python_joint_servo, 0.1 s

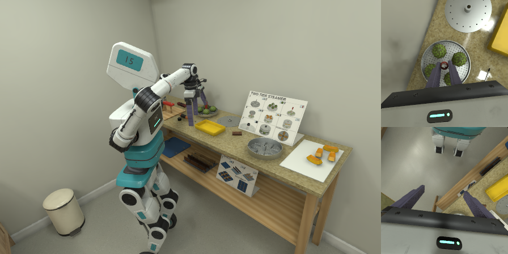R joints 139 13 -101 84 -43 97 -111, 372 -20 318, 0 0 -100, 0 100 0, 128. L joints 19 109 -44 56 136 -69 122, 319 757 103, 35 -4 -93, -12 -99 0, 23. Torso joints 371. Base. Camera 607 -1050 800, -22 87 -45, 98 20 -9
right.servo_j([2.428, 0.227, -1.758, 1.462, -0.748, 1.695, -1.935])
right.gripper.move(0.128)
left.servo_j([0.325, 1.899, -0.768, 0.974, 2.380, -1.208, 2.125])
left.gripper.move(0.023)
torso.move(0.371)
base.move(0.000, 0.000, 0.000)

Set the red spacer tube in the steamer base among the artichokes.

right.servo_j([2.428, 0.228, -1.758, 1.464, -0.748, 1.695, -1.935])
left.servo_j([0.348, 1.869, -0.824, 0.986, 2.383, -1.160, 2.112])
left.gripper.move(0.000)
